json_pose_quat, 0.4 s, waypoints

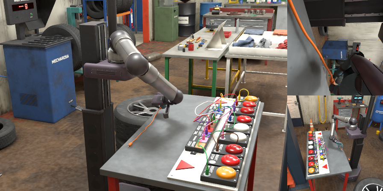R 238 124 41, -10 76 -64, -99 -2 14, 0, tips 12 36 124, 16 58 126, 7 45 64, -10 41 57, -22 42 51. Base. Camera 877 -1640 764, -37 87 -33, 92 38 -2
{"arm": {"position": [0.238, 0.124, 0.041], "rotation": [0.249, -0.627, 0.655, 0.342], "gripper": 0.000, "thumb": [0.012, 0.036, 0.124], "index": [0.016, 0.058, 0.126], "middle": [0.007, 0.045, 0.064], "ring": [-0.010, 0.041, 0.057], "little": [-0.022, 0.042, 0.051]}, "base": [0.000, 0.000, 0.000]}

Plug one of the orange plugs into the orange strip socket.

{"arm": {"position": [0.264, 0.088, 0.060], "rotation": [0.166, -0.723, 0.598, 0.302], "thumb": [0.015, 0.049, 0.120], "index": [0.017, 0.046, 0.121], "middle": [0.007, 0.045, 0.063], "ring": [-0.010, 0.043, 0.056], "little": [-0.021, 0.041, 0.052]}}
